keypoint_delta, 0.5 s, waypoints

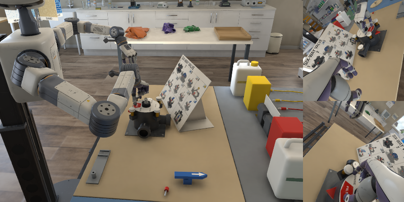R -83 590 1119, 0 100 1, 33 -1 95, 36, tips 15 12 124, 15 82 125, 6 44 75, -10 41 66, -21 39 60. L -152 529 1426, 0 100 0, -72 0 70, 35, tips 15 -22 124, 23 -71 125, 7 -72 125, -10 -40 66, -21 -40 59. Base. Camera 1552, -1 47 88, 100 2 0

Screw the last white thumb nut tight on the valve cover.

R455500513502500504499500496t500500500i500499500m500500500l500500500 L500500500t500500500i500499501r500500500l500500500 B500500499
